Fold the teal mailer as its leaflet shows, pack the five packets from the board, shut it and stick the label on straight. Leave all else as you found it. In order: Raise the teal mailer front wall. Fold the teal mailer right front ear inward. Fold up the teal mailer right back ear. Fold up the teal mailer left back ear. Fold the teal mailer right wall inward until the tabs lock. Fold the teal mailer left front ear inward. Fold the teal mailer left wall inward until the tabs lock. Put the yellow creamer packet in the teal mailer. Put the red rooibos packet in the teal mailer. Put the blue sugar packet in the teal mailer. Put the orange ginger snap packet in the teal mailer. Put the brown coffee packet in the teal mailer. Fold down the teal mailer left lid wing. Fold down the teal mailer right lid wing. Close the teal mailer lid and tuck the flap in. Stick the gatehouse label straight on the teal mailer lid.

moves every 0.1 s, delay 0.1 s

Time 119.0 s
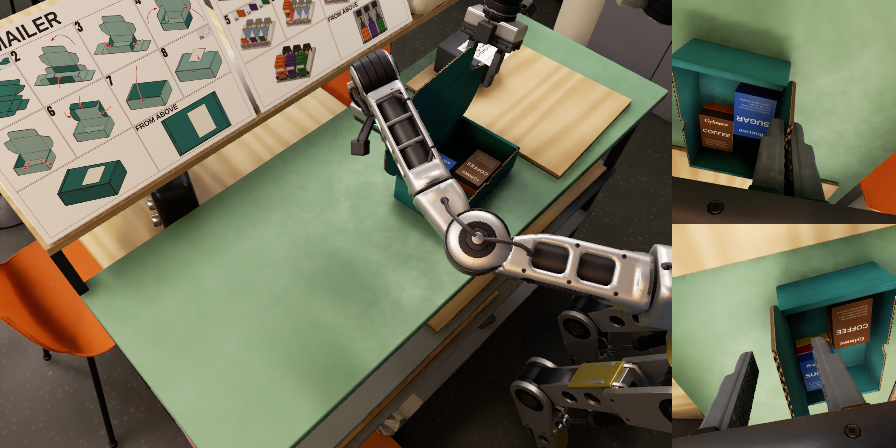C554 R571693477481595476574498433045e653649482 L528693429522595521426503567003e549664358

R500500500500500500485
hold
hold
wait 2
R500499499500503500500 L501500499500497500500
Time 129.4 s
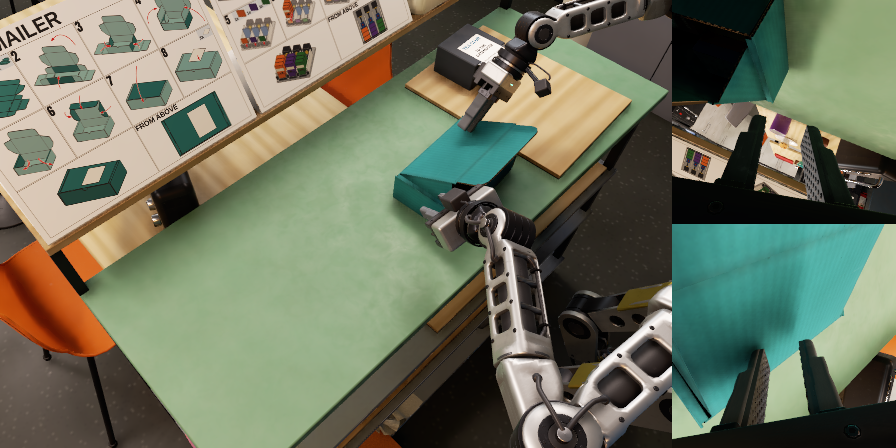C554 R565705453447573458451433445026e664652488 L543698400468565569419520444030e561665290

L501483497487507510500
R498503502 L505484501488508511500
R491500508 L507485502488509511500
R485499514499499499500 L508485503488510511500
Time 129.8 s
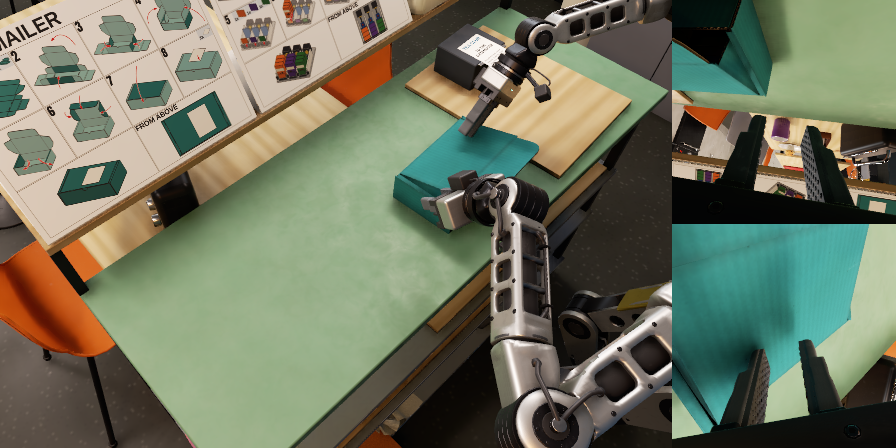C554 R565706453447574458451433445026e664653488 L543691399464572560412496452030e558663294

R483500516497497498500 L508485503489510511500
R483502517495495499500 L508485503489510511500
R482505518494495499500 L507485503489510511500e490491519
R484512516495497499500 L508486503489510511500e492490519
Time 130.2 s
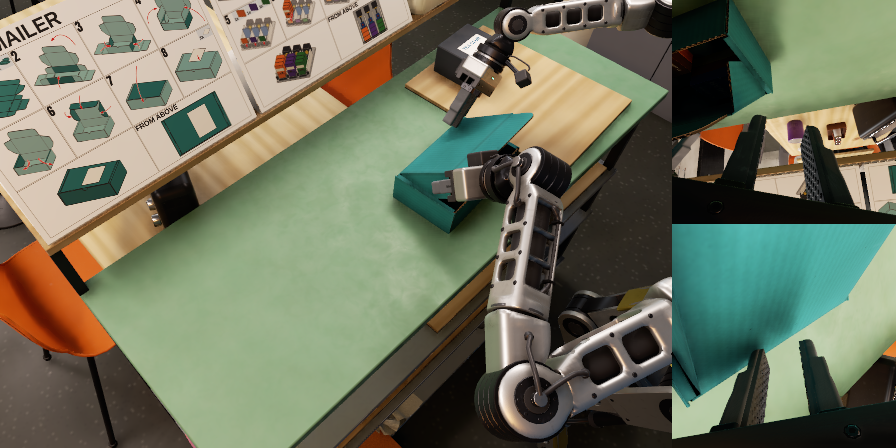C554 R558707460451572451452431446026e657659485 L547684400460575553409473469030e553662302

R487519510 L509486503489510510500e492490519
R492524504 L511486505489510510500
R497527500 L512487507490510511500
R502526497 L514490510490510511500
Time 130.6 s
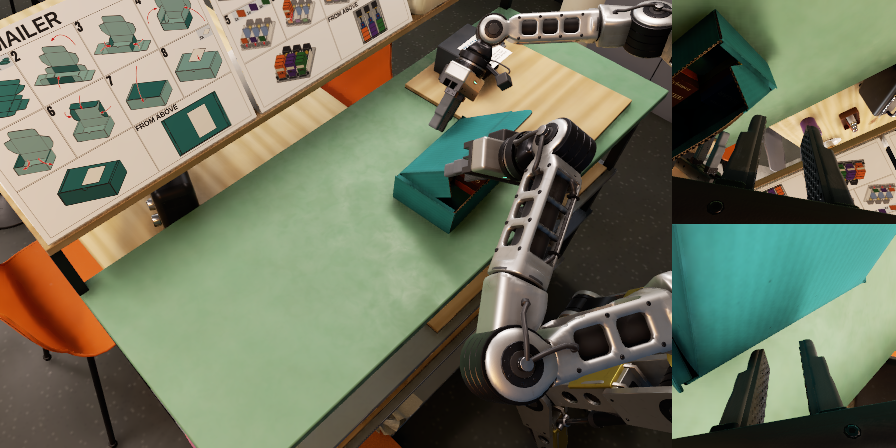C554 R553716464453571447452429448026e649666480 L551677402456577546411455489030e550657311

R504521495e503507501 L518492514490511511500
R504513496 L524494520491512511500
R502505498 L530498527492513510500
L533502531492513510500
